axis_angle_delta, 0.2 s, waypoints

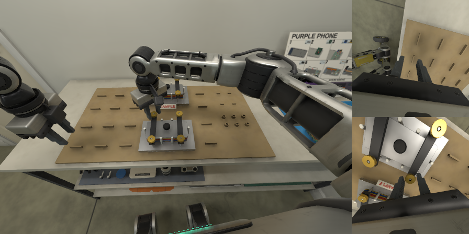R 468 15 90, 0 0 -100, -52 85 0, 33. L 383 278 133, 1 0 -100, 99 -14 1, 33. Base. Head -10 50. Camera 116 -13 474, 63 -11 -76, -17 -99 0

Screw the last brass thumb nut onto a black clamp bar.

right position: 0.0 0.0 0.0; rotation: 0.00 -0.02 1.00 2.5; gripper: 1.8
left position: 0.0 0.0 0.0
base: 0.0 0.0 0.0
